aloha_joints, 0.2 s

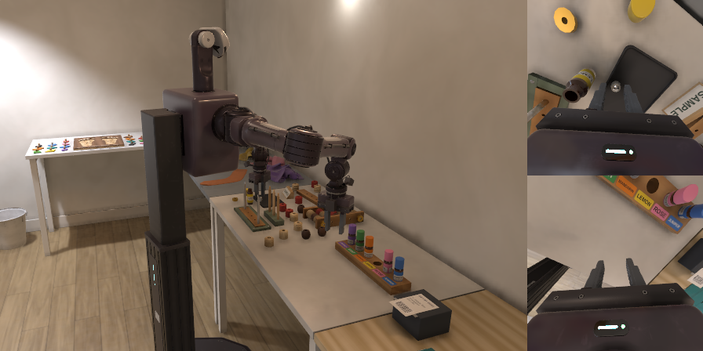R joints 90 91 -103 122 -79 -7 96, 333 -389 190, 0 0 -100, 41 -91 0, 40. L joints 81 46 -120 66 -53 8 36, 519 385 39, 0 0 -100, 98 20 0, 32. Torso joints 835. Base. Camera -604 -1431 809, 51 81 -30, 85 -53 0
[1.408, 0.809, -2.099, 1.155, -0.924, 0.140, 0.628, 0.29, 1.565, 1.585, -1.790, 2.126, -1.378, -0.123, 1.682, 0.36, 0.835, 0.000, 0.000, 0.000]

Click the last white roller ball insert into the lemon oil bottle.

[1.384, 0.795, -2.097, 1.130, -0.906, 0.141, 0.625, 0.29, 1.565, 1.586, -1.790, 2.127, -1.377, -0.123, 1.682, 0.36, 0.835, 0.000, 0.000, 0.000]
